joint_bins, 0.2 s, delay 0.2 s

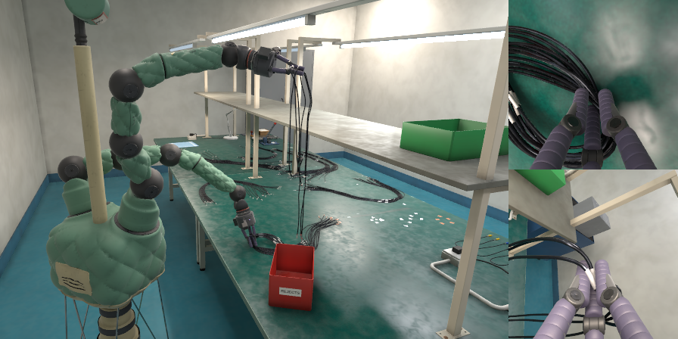R joints 33 -33 11 90 -83 51 151, 200 -682 793, 11 -97 -20, 11 -19 98, 6. L joints -46 93 0 52 4 37 95, 435 -428 20, -5 -36 -93, -79 59 -19, 13. Torso joints 236. Camera -936 -1028 807, 88 39 -28, 41 -91 2

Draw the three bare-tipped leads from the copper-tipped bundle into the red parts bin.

128 128 128 128 128 128 128 0 128 128 128 128 128 128 128 1 128
